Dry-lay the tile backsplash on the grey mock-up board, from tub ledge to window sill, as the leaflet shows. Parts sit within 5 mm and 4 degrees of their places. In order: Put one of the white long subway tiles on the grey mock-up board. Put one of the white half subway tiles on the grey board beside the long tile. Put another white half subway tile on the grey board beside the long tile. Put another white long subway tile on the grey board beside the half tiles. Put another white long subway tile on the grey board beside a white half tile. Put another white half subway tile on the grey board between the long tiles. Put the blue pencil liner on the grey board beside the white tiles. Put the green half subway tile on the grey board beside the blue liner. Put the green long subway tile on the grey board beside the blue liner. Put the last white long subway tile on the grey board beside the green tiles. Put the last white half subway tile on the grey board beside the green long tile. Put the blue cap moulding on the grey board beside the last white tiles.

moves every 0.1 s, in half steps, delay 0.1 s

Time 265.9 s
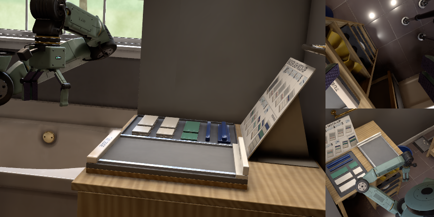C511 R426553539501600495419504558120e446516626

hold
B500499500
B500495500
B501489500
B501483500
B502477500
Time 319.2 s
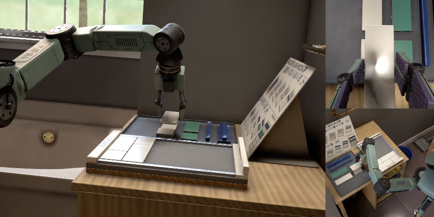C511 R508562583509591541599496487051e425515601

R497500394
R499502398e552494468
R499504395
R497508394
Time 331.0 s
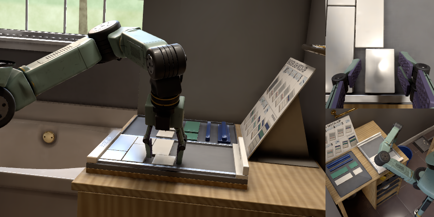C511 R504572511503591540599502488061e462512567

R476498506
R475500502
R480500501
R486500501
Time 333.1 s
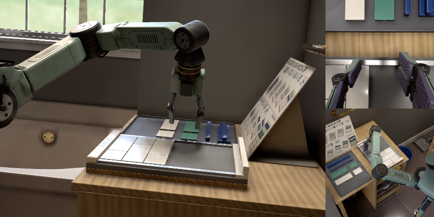C511 R520560562503593536599502488061e443514590

R542502601
R541504602
R541506602500500497500
R542506601
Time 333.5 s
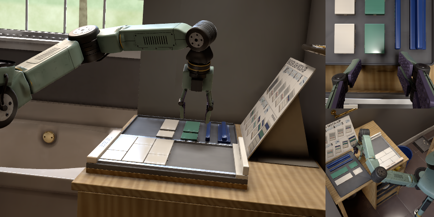C511 R528561583503594534599501488061e442517592

R542508601
R545510598
R540510588
R533510574
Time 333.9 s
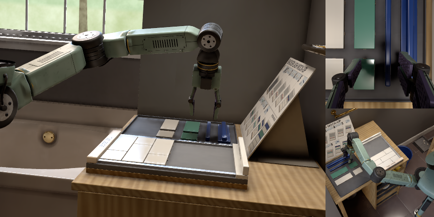C511 R537563604503594533599500488061e447521591

R523508552
R516508533
R509506514
R505502504
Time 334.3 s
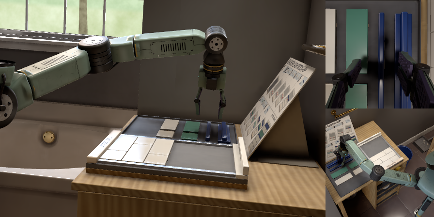C511 R541564614504594534599500488061e450524589

hold
hold
R501512498500500500464
R500526500
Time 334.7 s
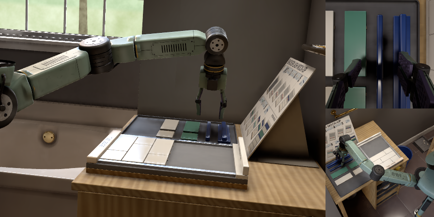C511 R541565614504594534599500488061e450524589

R500540500
R500542500
R500538500
R500530500
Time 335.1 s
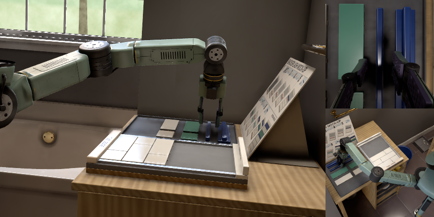C511 R541573614504594534599500488033e449527591

R500520500
R500514500
hold
hold
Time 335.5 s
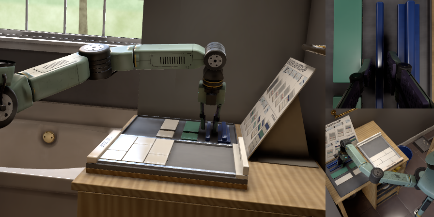C511 R541576614504594534599500488025e449529592

hold
R500500500500500500482
hold
hold
hold
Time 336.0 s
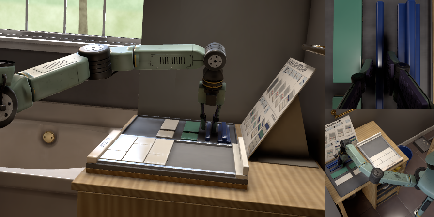C511 R541576614504594534599500488014e449529592

hold
hold
hold
hold
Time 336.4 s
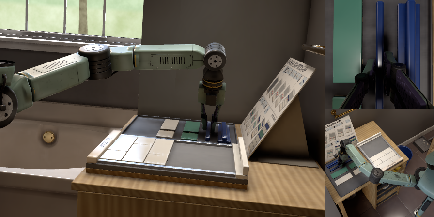C511 R541576614504594534599500488013e449529592

R501498498
R500488497
R498474493
R493454481
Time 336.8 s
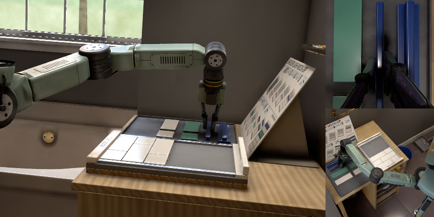C511 R541574613504594534599500488013e449528592

R486442464
R479440442
R472448422502500501500
R469456408e483472498
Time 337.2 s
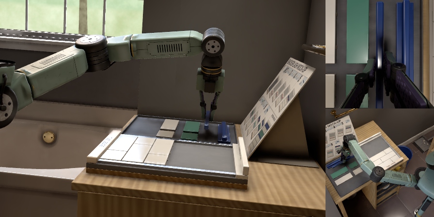C511 R537563602505594535599499488013e446520591

R465464403502500501500e489478498
R465474403e490480496
R464480399
R464486399500498500500
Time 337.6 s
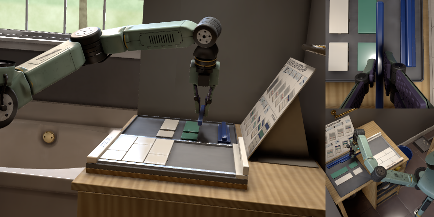C511 R530557582505593536599500488013e443516591

R464488396
R464492399502500501500
R465494397
R464498396
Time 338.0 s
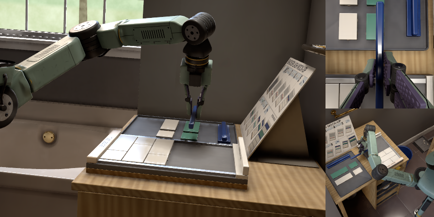C511 R523555562505593537599499488013e444512587

R464500396
R464504396500500500500
R465506400502500501500
R469508411
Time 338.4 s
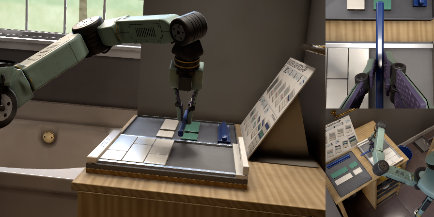C511 R515555541505592538599499488013e448509581

R474512424
R482514447
R490512469e514508491
R496508486
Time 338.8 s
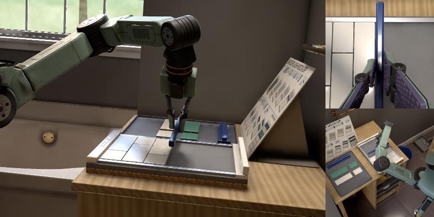C511 R511558529505592538599500488013e452508576

R498502496
hold
hold
R500510500
R500520500
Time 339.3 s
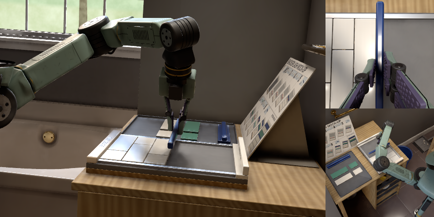C511 R511558528505592538599500488013e453509577

R500530500
R500532500
R500530500
R498526499
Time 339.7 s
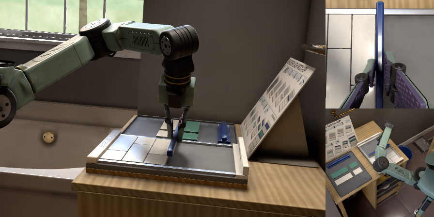C511 R511565528505592538599500488013e454511577

R498522496
R498520496
R500514497497500500500
R500512500494500500500
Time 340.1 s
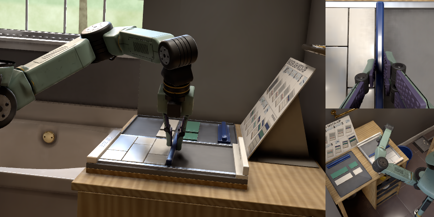C511 R510569528505592538599500488013e455513578

R500508503493500499500
R497506503494500500500
hold
hold
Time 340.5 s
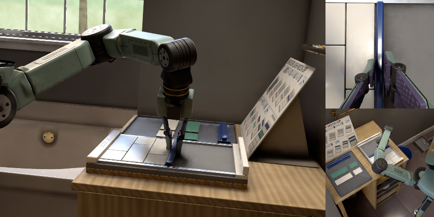C511 R510571528504594534599500488013e454515580

hold
R500500500500500500540
R500500500500500500540
R500500500500500500540
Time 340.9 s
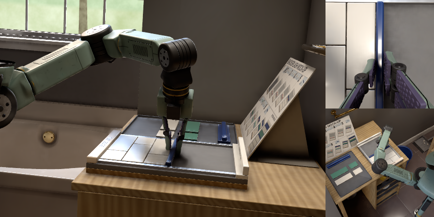C511 R510571528504594534599500488019e454515580

R500500500500500500540
R500500500500500500534
hold
hold
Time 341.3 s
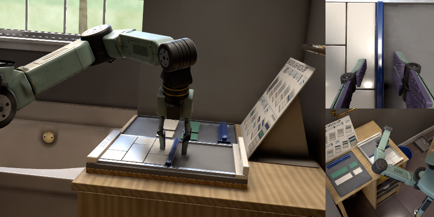C511 R510571528504594534599500488053e454515580

hold
hold
hold
R500494503
R501484508
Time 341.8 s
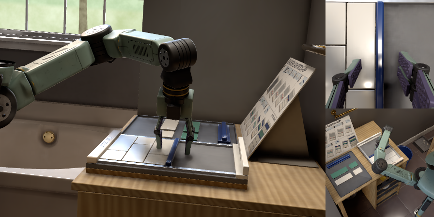C511 R510571528504594534599500488061e454514580

R506476527
R510472552501500498500
R516478578
R520484598505500497500
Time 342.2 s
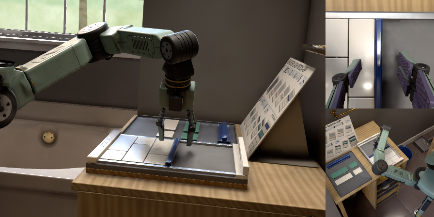C511 R512566538505594535599499488061e449513584

R524494606505500497500e463508539
R524500606507500495500e464512538
R524506609507500495500
R521508609505500497500
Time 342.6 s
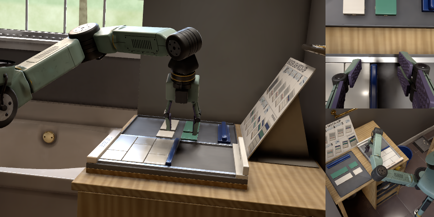C511 R517565560507592538599497488061e441515592

R523512611505500497500
R524514609
R523516601503500497500
R520520592
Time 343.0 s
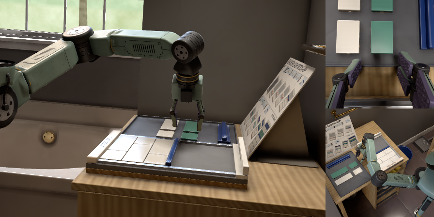C511 R522568582508591540599496488061e436518597

R516518570
R510518543
R504512522
hold
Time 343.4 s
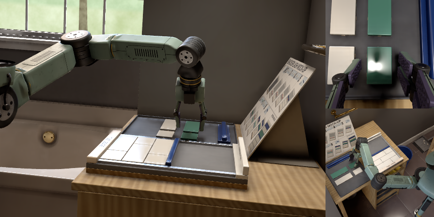C511 R524572593509591540599496488061e434521599

hold
R501500498
hold
hold
R500510500
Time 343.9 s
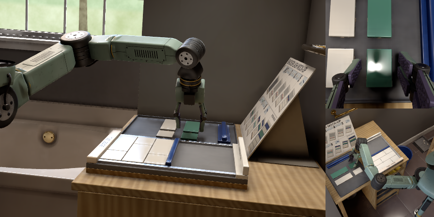C511 R524572593509591541599495488061e434521599

R501520498
R501528498
R500526500
R500520500
